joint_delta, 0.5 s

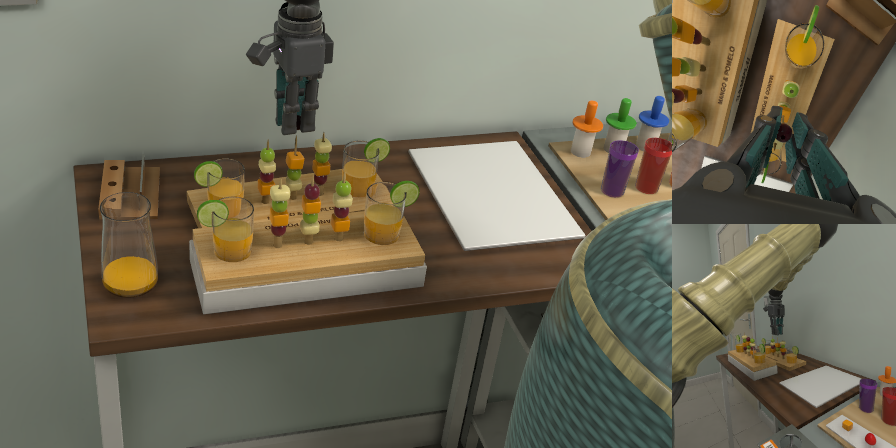R joints 130 19 51 92 -50 -71 -21, 771 -21 169, -1 0 -100, 96 -29 0, 17. Torso joints 539. Base. Camera -300 770 955, 62 -51 -59, -60 -80 7

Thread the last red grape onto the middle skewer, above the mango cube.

R492499490509494518503492 B500500500
